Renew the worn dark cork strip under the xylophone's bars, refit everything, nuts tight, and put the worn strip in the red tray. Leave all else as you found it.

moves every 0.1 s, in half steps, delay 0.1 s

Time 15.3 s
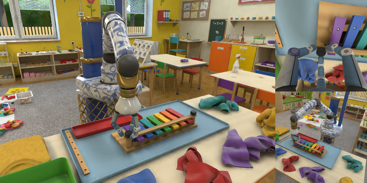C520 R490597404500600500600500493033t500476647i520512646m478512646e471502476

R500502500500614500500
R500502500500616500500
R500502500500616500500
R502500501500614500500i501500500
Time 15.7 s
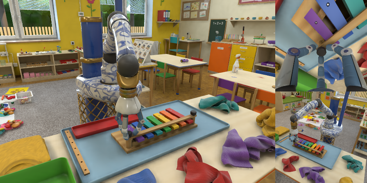C520 R490597404500600500561500421033t500475647i521512647m478512646e476502477

R500500500500614500500
R500502500500614500500
R500502500500614500500
R500502500500614500500
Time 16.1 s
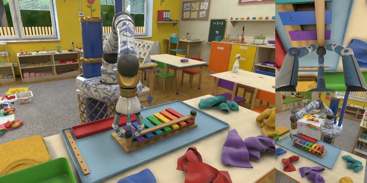C520 R490596404500600500481500402034t500475647i522512647m478512646e482503478

R500502500500612500500e531506509
R500502500499614502500
R501502498497614501500
R500502500498614499500
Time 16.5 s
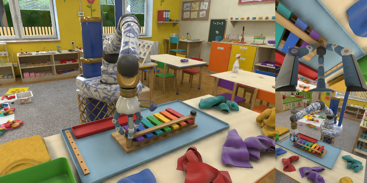C520 R490596404500600500414500449034t500475647i522512647m478512646e488506479

R500502500500614500500
R500502500500614500500
R500502500500614500500
R500502500500612500500
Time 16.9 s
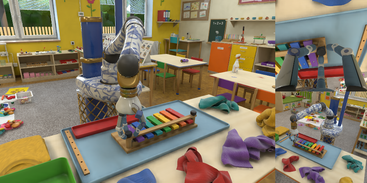C520 R490596404500600500405500531034t500475647i522512647m478512646e493508480

R500502500499580502500
R500502500499534502500
R500502500500508500500
R500502500
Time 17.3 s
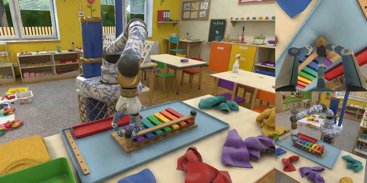C520 R490596404500600500429500571034t500475647i522512647m478512646e495510481

Rt500501500i498500500m501500500
Rt500505500i495498500m504498500
hold
Rt500505500i495497500m504498500
